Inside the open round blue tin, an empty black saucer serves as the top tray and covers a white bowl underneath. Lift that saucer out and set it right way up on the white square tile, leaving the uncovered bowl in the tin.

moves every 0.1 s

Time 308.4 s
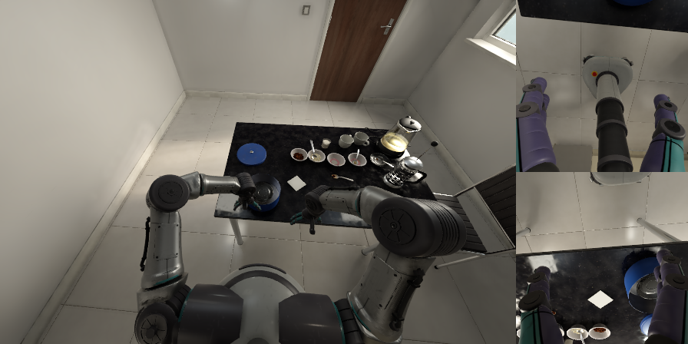C553 R541647307500600500400500507083t500450596i508549597m492549597e558563274 L488658326500600500600500492083t500550596i508451597m492451597e445589302

hold
R500501500 L500501500
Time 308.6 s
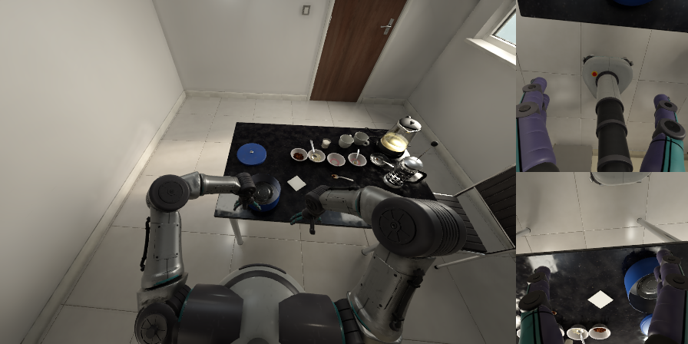C553 R541647307500600500400500507083t500450596i508549597m492549597e558563274 L488658326500600500600500492083t500550596i508451597m492451597e445589302

R500506500e500506500 L500506500e500506500
R500511500e500512499 L500512500e500512500
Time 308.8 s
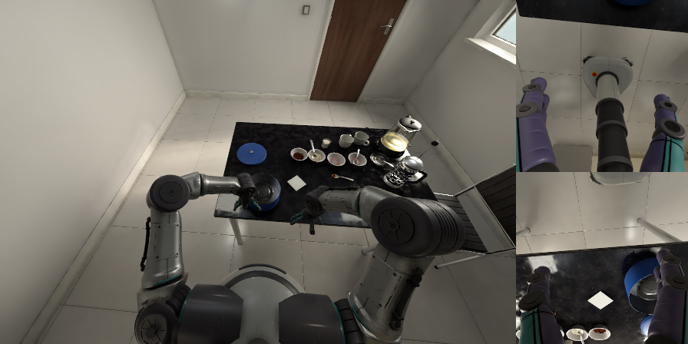C553 R541648307500600500400500507083t500450596i508549597m492549597e557562274 L488659326500600500600500492083t500550596i508451597m492451597e445588302

R500516499e500517499 L500516499e500517500
R500521500e500520501 L500521499e500520500
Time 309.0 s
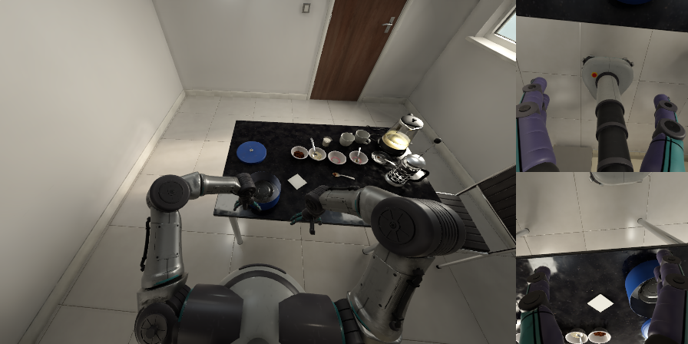C553 R541648307500600500400500507083t500450596i508549597m492549597e557562274 L488659326500600500600500492083t500550596i508451597m492451597e445588302

R500526500e499523504 L500526500e501524501
R500524500e499522502 L500524500e500523501
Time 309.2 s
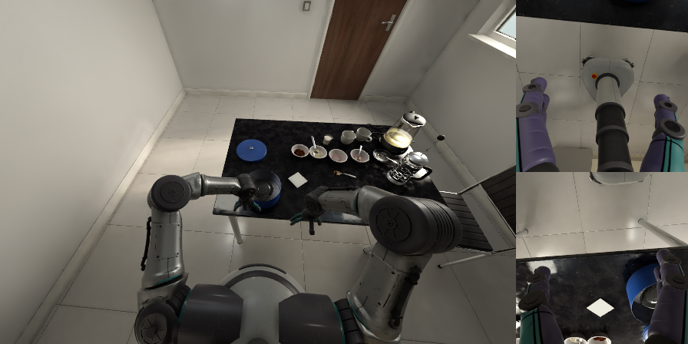C553 R541649307500600500400500507083t500450596i508549597m492549597e557562275 L488660326500600500600500492083t500550596i508451597m492451597e445589302

R500522499e499521501 L500521500e500521500
R500519499e500520499 L500519500e500519500
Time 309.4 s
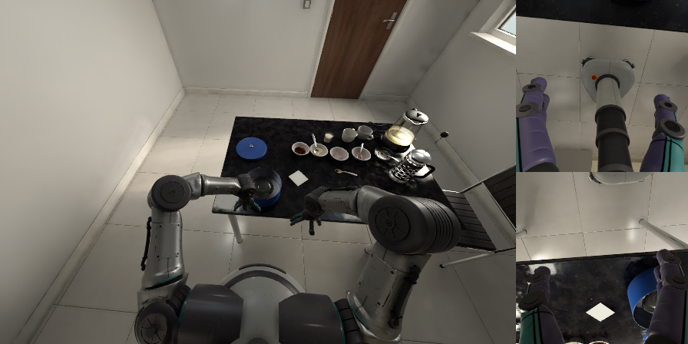C553 R541649307500600500400500507083t500450596i508549597m492549597e557563275 L488660326500600500600500492083t500550596i508451597m492451597e445589302

R500519500e500520499 L500519500e500520500
R500520500e500521500 L500520500e500521500
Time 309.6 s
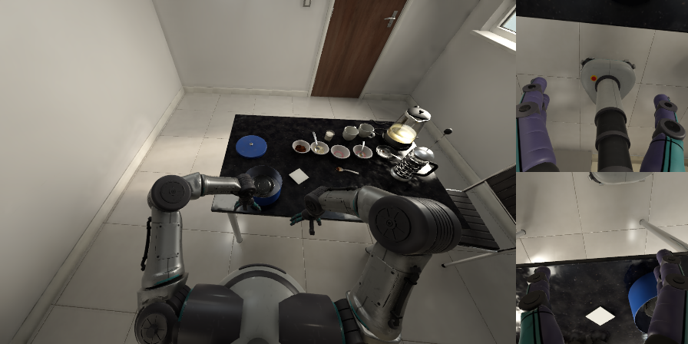C553 R541649307500600500400500507083t500450596i508549597m492549597e557562275 L488660326500600500600500492083t500550596i508451597m492451597e445589302

R500521500e500521500 L500521499e500521500
R500521500e500521500 L500521499e500521500
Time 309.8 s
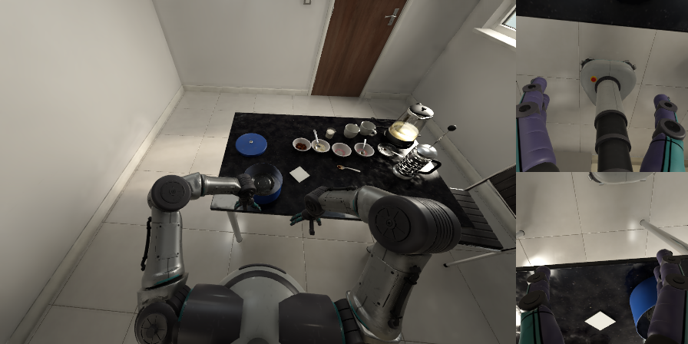C553 R541649307500600500400500507083t500450596i508549597m492549597e557562275 L488660326500600500600500492083t500550596i508451597m492451597e445589302

R500521500e500521500 L500520500e500521500
R500520499e500521500 L500520500e500521500
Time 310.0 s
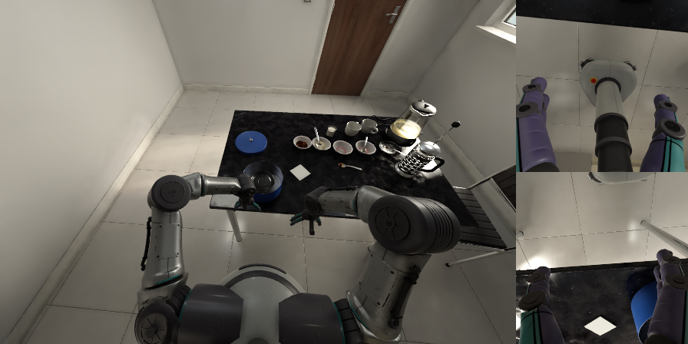C553 R541649307500600500400500507083t500450596i508549597m492549597e557563275 L488660326500600500600500492083t500550596i508451597m492451597e445589302

R500519499e501520499 L500520500e500520500
R500520500e500520500 L500520500e500520500
